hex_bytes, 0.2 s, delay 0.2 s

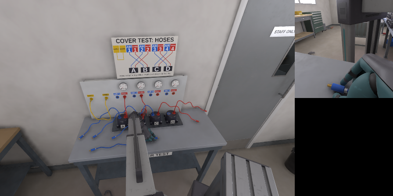R 53 833 649, 65 75 9, 17 -2 -99, 5, tips 18 30 122, 15 64 123, 6 36 87, -8 32 78, -19 32 71. Base. Head -64 35. Camera 1696, 0 58 82, 100 0 0

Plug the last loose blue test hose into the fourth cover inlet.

800800800800800800FE780581A8017FF82A80E800800800800800800800800800800800800800800
